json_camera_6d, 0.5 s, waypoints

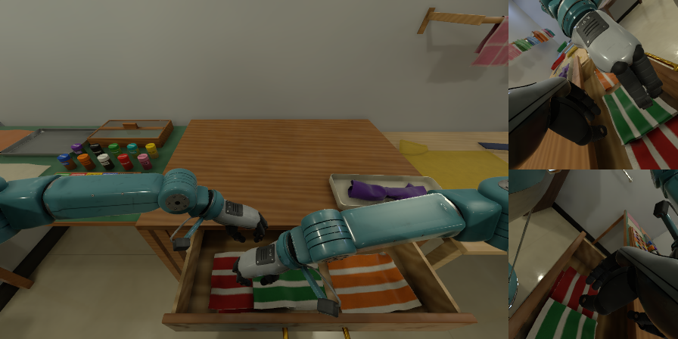R 4 250 424, -3 73 68, -100 -8 4, 20, tips 15 29 124, 21 64 125, 4 65 125. L -13 174 479, 14 72 68, -99 17 2, 20, tips 15 -29 124, 21 -64 125, 4 -64 125. Base. Head 0 42. Camera 1307, 0 -74 -67
{"right": {"position": [0.004, 0.250, 0.424], "rotation": [-0.084, 0.678, -0.730, -0.996, -0.081, 0.040], "gripper": 0.020, "thumb": [0.015, 0.029, 0.124], "index": [0.021, 0.064, 0.125], "middle": [0.004, 0.065, 0.125]}, "left": {"position": [-0.013, 0.174, 0.479], "rotation": [0.097, 0.668, -0.737, -0.985, 0.170, 0.024], "gripper": 0.020, "thumb": [0.015, -0.029, 0.124], "index": [0.021, -0.064, 0.125], "middle": [0.004, -0.064, 0.125]}, "base": [0.000, 0.000, 0.000], "head": [0.001, 0.734]}

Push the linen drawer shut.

{"right": {"position": [0.078, 0.245, 0.410], "rotation": [-0.408, 0.621, -0.669, -0.798, -0.598, -0.068], "gripper": 0.021, "thumb": [0.015, 0.029, 0.124], "index": [0.021, 0.064, 0.125], "middle": [0.004, 0.065, 0.125]}, "left": {"position": [-0.132, 0.107, 0.425], "rotation": [0.518, 0.572, -0.636, -0.827, 0.525, -0.202], "gripper": 0.020, "thumb": [0.015, -0.029, 0.124], "index": [0.021, -0.064, 0.125], "middle": [0.004, -0.064, 0.125]}, "base": [0.000, 0.000, 0.000], "head": [0.001, 0.735]}
